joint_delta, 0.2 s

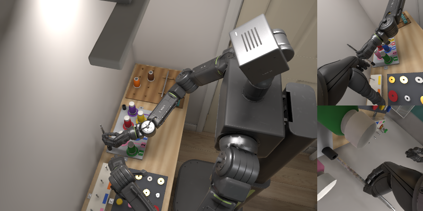R joints 37 16 -78 80 -56 -38 13, 583 43 158, 98 -18 -10, 18 98 -6, 7, tips 13 28 105, 18 48 105, 3 48 105, -10 46 102, -24 44 92. L joints 17 47 -26 115 63 -69 -19, 452 189 196, 0 0 -100, -57 82 0, 81, tips 13 10 103, 18 -89 104, 3 -89 105, -11 -90 102, -24 -88 86. Torso joints 819. Base. Camera 236 504 1201, 12 -54 -83, -98 -21 0

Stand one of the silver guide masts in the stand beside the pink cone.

R500498497494491499499493t499505499i500497499m500499500r500499500l500500500 B500500500
